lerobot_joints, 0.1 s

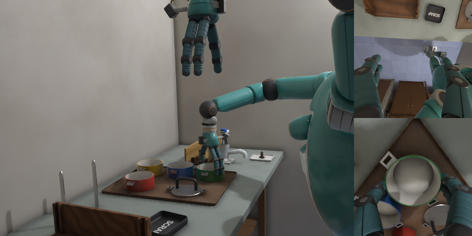R joints 86 53 -79 87 88 -79 -90, 521 -192 49, 0 -1 -100, -78 62 -1, 106, tips 0 -62 147, 12 61 148, -12 61 147. L joints 24 131 14 94 -45 109 -71, 302 409 451, 0 0 -100, 0 -100 0, 126, tips 0 75 145, 12 -74 147, -12 -74 147. Torso joints 472. Base. Camera 58 1067 454, 43 -89 -15, -90 -42 -4
{"right_j1.pos": 85.8, "right_j2.pos": 53.3, "right_j3.pos": -78.6, "right_j4.pos": 87.1, "right_j5.pos": 87.8, "right_j6.pos": -79.0, "right_j7.pos": -89.6, "right_grip.pos": 84, "right_thumb_x.pos": 0.0, "right_thumb_y.pos": -61.6, "right_thumb_z.pos": 146.8, "right_index_x.pos": 11.5, "right_index_y.pos": 60.8, "right_index_z.pos": 147.6, "right_middle_x.pos": -11.5, "right_middle_y.pos": 61.3, "right_middle_z.pos": 147.2, "left_j1.pos": 23.9, "left_j2.pos": 131.4, "left_j3.pos": 13.5, "left_j4.pos": 93.6, "left_j5.pos": -45.0, "left_j6.pos": 109.2, "left_j7.pos": -70.7, "left_grip.pos": 100, "left_thumb_x.pos": 0.0, "left_thumb_y.pos": 75.1, "left_thumb_z.pos": 145.5, "left_index_x.pos": 11.5, "left_index_y.pos": -74.1, "left_index_z.pos": 146.5, "left_middle_x.pos": -11.5, "left_middle_y.pos": -74.1, "left_middle_z.pos": 146.5, "t1.pos": 471.9, "forward.pos": 0.0, "left.pos": 0.0, "turn_left.pos": 0.0}

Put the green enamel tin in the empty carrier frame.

{"right_j1.pos": 87.8, "right_j2.pos": 54.5, "right_j3.pos": -78.2, "right_j4.pos": 88.0, "right_j5.pos": 89.5, "right_j6.pos": -80.6, "right_j7.pos": -89.5, "right_grip.pos": 71, "right_thumb_x.pos": 0.0, "right_thumb_y.pos": -44.6, "right_thumb_z.pos": 147.8, "right_index_x.pos": 11.5, "right_index_y.pos": 47.9, "right_index_z.pos": 148.6, "right_middle_x.pos": -11.5, "right_middle_y.pos": 47.3, "right_middle_z.pos": 148.2, "left_j1.pos": 24.1, "left_j2.pos": 131.3, "left_j3.pos": 13.4, "left_j4.pos": 93.7, "left_j5.pos": -45.0, "left_j6.pos": 109.3, "left_j7.pos": -70.7, "left_grip.pos": 100, "left_thumb_x.pos": 0.0, "left_thumb_y.pos": 75.1, "left_thumb_z.pos": 145.5, "left_index_x.pos": 11.5, "left_index_y.pos": -74.1, "left_index_z.pos": 146.5, "left_middle_x.pos": -11.5, "left_middle_y.pos": -74.1, "left_middle_z.pos": 146.5, "t1.pos": 471.8, "forward.pos": 0.0, "left.pos": -0.1, "turn_left.pos": 0.0}
